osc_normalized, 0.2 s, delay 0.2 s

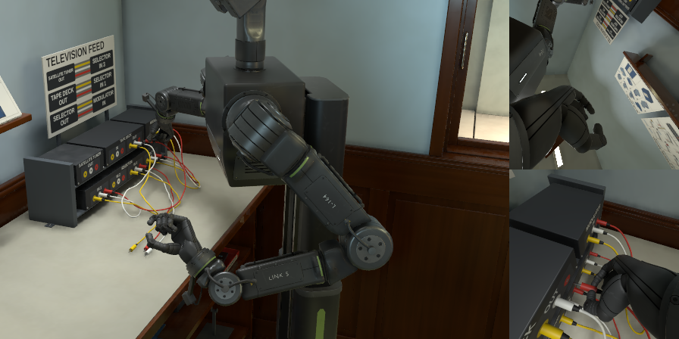R 216 -809 141, 56 4 -83, -51 -77 -38, 2, tips 15 28 90, 16 47 93, 6 37 57, -8 35 51, -18 34 46. L 286 155 291, 91 3 41, 17 89 -43, 11, tips 14 -23 91, 14 -56 92, 6 -37 63, -8 -34 56, -18 -33 50. Base. Camera 345 1395 892, -20 -91 -36, -98 21 3

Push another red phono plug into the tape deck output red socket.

[0.023, -0.011, -0.001, 0.000, 0.000, 0.000, 1.00, 0.000, 0.000, 0.000, 0.000, 0.000, 0.000, 0.000, 0.000, 0.000, 0.000, 0.000, 0.000, 0.000, 0.000, 0.000, 0.000, 0.000, 0.000, 0.000, 0.000, 0.000, 0.74, 0.000, 0.000, 0.000, 0.000, 0.000, 0.000, 0.000, 0.000, 0.000, 0.000, 0.000, 0.000, 0.000, 0.000, 0.000, 0.000, 0.000, 0.000]
